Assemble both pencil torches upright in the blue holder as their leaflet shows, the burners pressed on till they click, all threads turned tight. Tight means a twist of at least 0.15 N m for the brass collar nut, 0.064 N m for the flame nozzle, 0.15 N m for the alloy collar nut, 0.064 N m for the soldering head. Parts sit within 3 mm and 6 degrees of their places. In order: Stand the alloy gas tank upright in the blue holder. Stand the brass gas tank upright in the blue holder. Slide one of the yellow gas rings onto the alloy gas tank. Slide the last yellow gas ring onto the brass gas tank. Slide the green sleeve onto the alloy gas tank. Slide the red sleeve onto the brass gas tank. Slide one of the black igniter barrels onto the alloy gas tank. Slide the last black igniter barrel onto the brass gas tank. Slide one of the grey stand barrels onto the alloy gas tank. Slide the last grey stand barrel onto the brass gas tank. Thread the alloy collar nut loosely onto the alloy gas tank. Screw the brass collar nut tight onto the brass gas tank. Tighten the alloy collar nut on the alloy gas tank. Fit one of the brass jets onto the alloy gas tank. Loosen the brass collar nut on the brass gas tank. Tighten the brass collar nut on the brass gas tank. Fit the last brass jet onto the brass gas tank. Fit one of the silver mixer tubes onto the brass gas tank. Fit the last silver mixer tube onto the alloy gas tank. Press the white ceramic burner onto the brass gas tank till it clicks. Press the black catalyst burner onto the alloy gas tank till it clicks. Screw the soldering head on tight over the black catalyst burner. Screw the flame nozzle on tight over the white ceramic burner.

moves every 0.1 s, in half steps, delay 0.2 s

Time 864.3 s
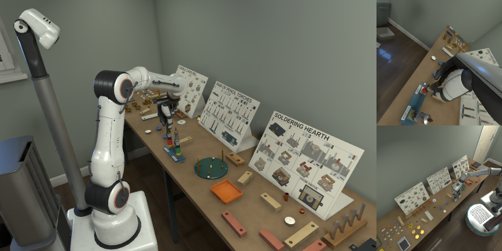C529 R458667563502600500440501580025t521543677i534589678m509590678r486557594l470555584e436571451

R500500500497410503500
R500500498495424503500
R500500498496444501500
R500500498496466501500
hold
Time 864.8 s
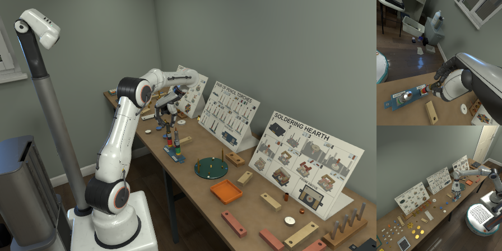C529 R458667563501600502402501519025t521543677i534589678m509590678r486557594l470555584e446584469

R500500498496496501500
hold
R498498499
hold
hold
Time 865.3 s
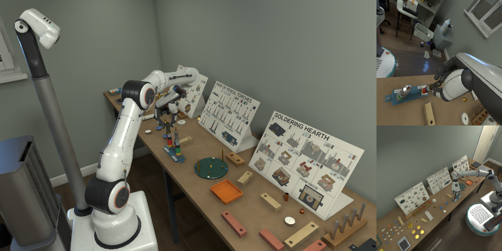C529 R458667563500600500401500512025t521543677i534589678m509590678r486557594l470555584e447587472

R499498496
hold
R497498497
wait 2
Rt500503499i500499500m500499500
Rt500507499i500496500m500496500
hold
Rt500504500i500496500m500496500
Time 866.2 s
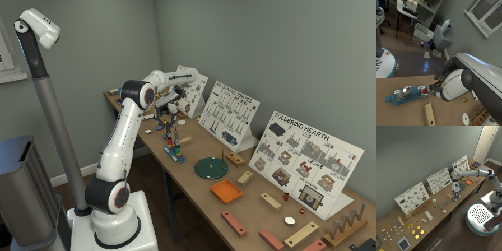C529 R458667563500600499401500513025t521544677i534589678m509589678r486557594l470555584e446587472

Rt500503500i500496500m500495500
Rt500498500i500496500
Ri500495500m500501500
Ri500495500
Ri500495500m500502500
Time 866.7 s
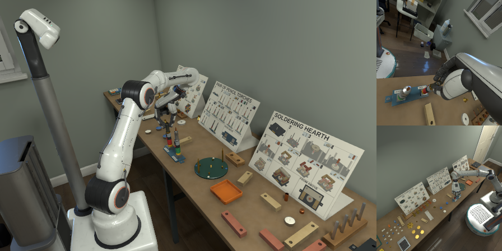C529 R458667563500600499401500513013t521549677i534583678m509584678r486557594l470555584e446587472

Ri500495500
Rt500503500i499499500m500499500
Rt501506499i499499499m500497499r500501497l500501498
R500498498502502500500t501505499i499500499m500498499r500500496l501500496
R500498498502514500500t501505499i500498499m500497499r500500496l501501496
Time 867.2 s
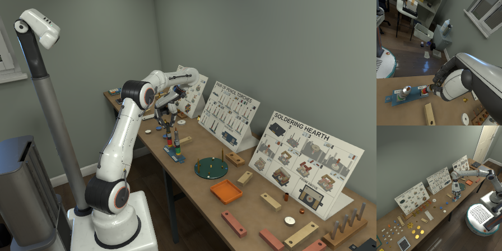C529 R458667563500600499401500513014t521547677i534578679m509585678r486557594l470555584e446587472

R499496496500532500500i500497499r500500496l501501496
R501496496500556502500t500505499i499496499r500501496l500501497
R501496496502578501500t501506498r500501496l500501497
R501496496504588499500t501507498m499497499r500501496l500501497
R499496496504588499500t502508498i499496499m499496499r500501496l500501497
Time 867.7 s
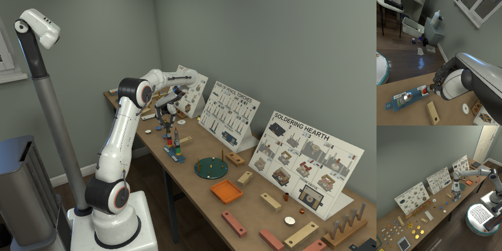C529 R458667563500600499410500544011t520549676i534577678m509584678r486558587l470557578e443578462

R499496496504584499500r500501496l500501497
R499496496504574499500l500501497
R499494496503568497500r499501497
R501494496503558497500i499496498r499502498l500501498
R499496496503550497500
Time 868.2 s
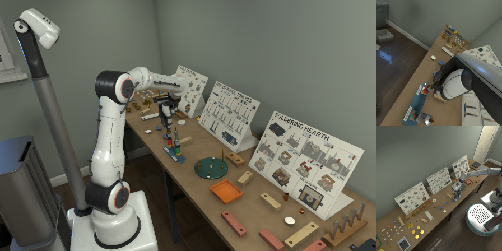C529 R458667563498600499466501594010t521549676i534577678m508583678r486559582l469559574e432568444

R500496498501544498500
R498496499501542498500
R500496498501540498500
R500496498501538498500
R498496499500538498500
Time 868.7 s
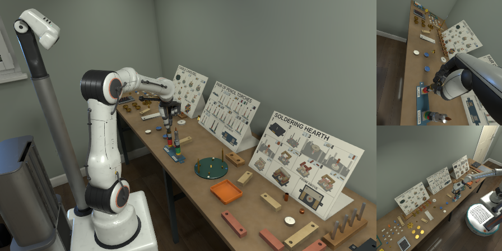C529 R458667563499600500508501600010t521549676i533577678m508583678r486560580l469560572e427566438

R498496499500538498500
R500496498500538498500
R500496498500538498500
R500496498500544498500
R498496499500548498500
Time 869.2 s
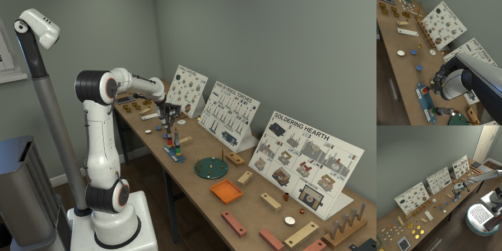C529 R458667562499600500546501589010t521549676i533577678m508583678r486560580l469560572e424565437

R498496500500552498500
R500496500500562498500
R500498500498578499500
R498498500498590499500
R498498500498596499500
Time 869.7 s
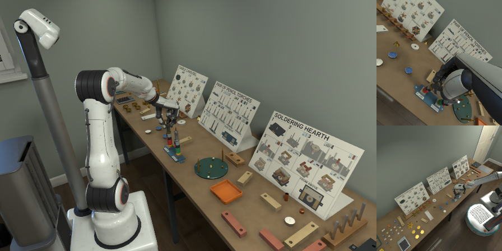C529 R458667562499600501581500559010t521549676i533577678m508583678r486560580l469560572e423566441

R498498499498596500500
R500500500496592501500
R500500500496590501500
R498500500496588501500
R498500499496584501500
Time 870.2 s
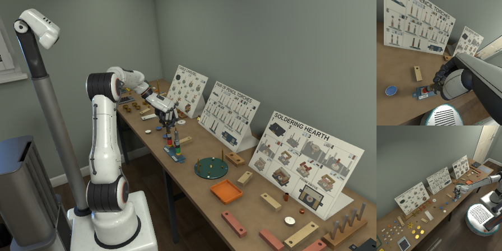C529 R458667563500600501595500468010t521549676i533577678m508583678r486560580l469560572e422579469

R500502498499578502500
R501502498499572502500
R500500498499558502500
R498500500499542502500
R498500499499522502500
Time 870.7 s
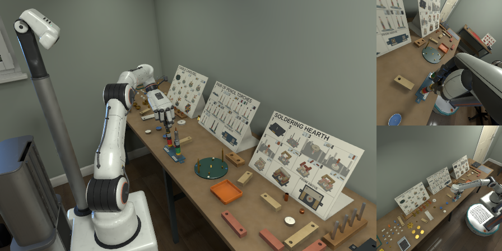C529 R458667563501600501548500412010t521549676i533577678m508583678r486560580l469560572e427596487

hold
Rt502506498i499497499r500501499
Rt501505499m500497499r500501500
Rl501499501
Rr500500501
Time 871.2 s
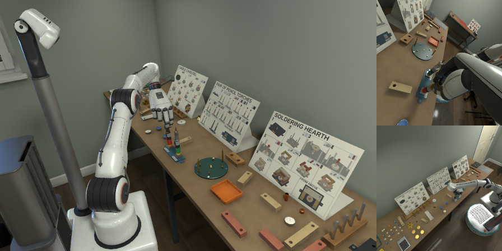C529 R458667563500600500536500407010t521549676i533577678m508583678r486560580l469560572e429600489

R499498496500494500500t501503499i500499500m500499499
R499498496500476500500t500501500i500499500m500500499r500500499l500501499
R499498496502456500500t500499500i500501500m500501500
R499496496502438500500t500498500i500501500m500502501
R499496496502424500500t500498499i500502499m500503500
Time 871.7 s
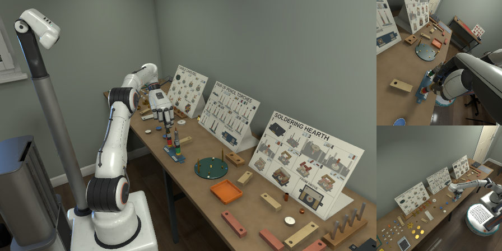C529 R458667563500600500551500414012t521548677i534578678m509584677r486561580l468560572e427595486

R499496496501418498500t500498500i500503500m500503500
R497494497501412498500t500495500i500510500m500504500r500498503l501497503
R497494497501406498500r500497509l500498504
R499494496502406500500t501498500i500507500r500499507l501497508
R499496496502404500500r500499504l501499505
